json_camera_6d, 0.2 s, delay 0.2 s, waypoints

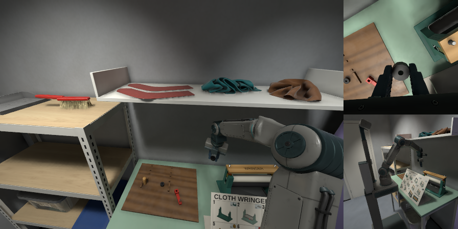R 242 253 732, 1 84 54, 88 25 -41, 27. Base. Camera 808, 0 -91 -42
{"arm": {"position": [0.242, 0.253, 0.732], "rotation": [0.474, -0.478, 0.740, 0.880, 0.246, -0.405], "gripper": 0.027}, "base": [0.000, 0.000, 0.000]}

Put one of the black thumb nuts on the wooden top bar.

{"arm": {"position": [0.330, 0.247, 0.712], "rotation": [0.343, -0.397, 0.851, 0.939, 0.149, -0.309], "gripper": 0.001}, "base": [0.000, 0.000, 0.000]}
